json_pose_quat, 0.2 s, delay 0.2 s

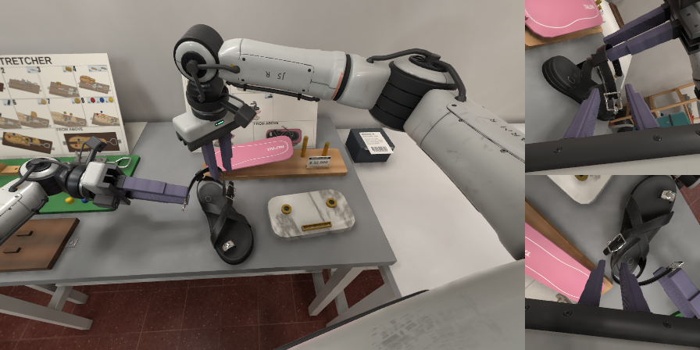R 511 -39 120, 7 2 -100, -42 91 -1, 25. L 470 55 107, -29 -92 -26, -39 -14 91, 45. Head -18 48. Camera 145 -25 492, 64 -21 -74, -31 -95 0
{"right": {"position": [0.511, -0.039, 0.120], "rotation": [0.038, -0.214, 0.976, 0.002], "gripper": 0.025}, "left": {"position": [0.470, 0.055, 0.107], "rotation": [0.607, 0.755, -0.248, 0.009], "gripper": 0.045}, "head": [-0.316, 0.838]}

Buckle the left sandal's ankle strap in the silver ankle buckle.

{"right": {"gripper": 0.000}, "left": {"gripper": 0.018}}
